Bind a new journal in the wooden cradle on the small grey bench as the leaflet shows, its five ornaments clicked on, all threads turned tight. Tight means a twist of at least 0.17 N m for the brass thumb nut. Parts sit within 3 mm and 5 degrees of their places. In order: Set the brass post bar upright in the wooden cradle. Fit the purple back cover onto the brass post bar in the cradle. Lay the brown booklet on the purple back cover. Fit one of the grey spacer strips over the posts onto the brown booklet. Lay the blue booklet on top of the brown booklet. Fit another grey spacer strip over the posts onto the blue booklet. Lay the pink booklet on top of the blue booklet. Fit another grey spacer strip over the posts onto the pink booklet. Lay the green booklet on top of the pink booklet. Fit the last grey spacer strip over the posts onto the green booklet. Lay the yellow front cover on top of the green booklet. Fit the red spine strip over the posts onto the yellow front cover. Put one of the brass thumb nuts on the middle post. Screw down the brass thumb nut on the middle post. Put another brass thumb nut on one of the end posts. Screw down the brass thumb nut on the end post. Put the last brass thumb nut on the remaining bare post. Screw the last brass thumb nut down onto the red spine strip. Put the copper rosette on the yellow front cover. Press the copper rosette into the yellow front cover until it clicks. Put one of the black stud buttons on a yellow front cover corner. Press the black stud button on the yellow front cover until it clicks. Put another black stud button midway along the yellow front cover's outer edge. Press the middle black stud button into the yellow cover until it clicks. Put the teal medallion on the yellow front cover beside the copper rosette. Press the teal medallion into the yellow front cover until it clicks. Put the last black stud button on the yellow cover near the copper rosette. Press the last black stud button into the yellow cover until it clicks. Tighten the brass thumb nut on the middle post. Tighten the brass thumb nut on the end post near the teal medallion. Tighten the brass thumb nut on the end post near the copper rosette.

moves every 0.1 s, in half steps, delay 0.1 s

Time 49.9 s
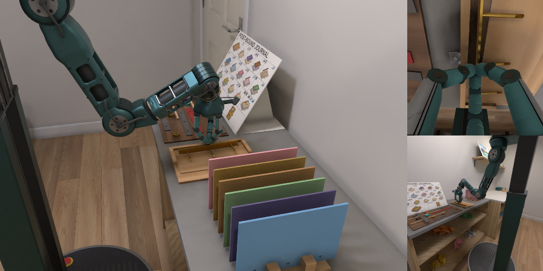C529 R503644503499600498481498402000t500492651i507504653m492504652e440611477

R500506500
R500502500
hold
hold
R500494500
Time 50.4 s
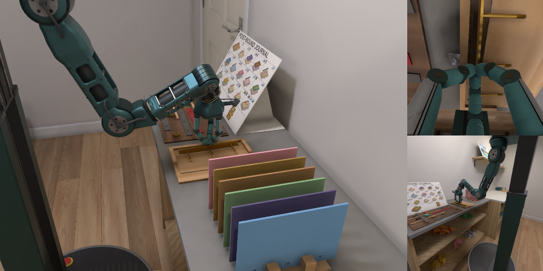C529 R503645503499600498481498402000t500492651i507504653m492504652e440611477

R500486500
R499488502500498500500
hold
R499504502500498500500
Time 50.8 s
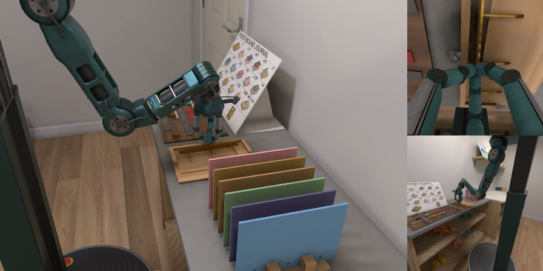C529 R503643503499600498482498402000t500492651i507504653m492504652e440611477

R500508500
R500510500
R500508500
hold
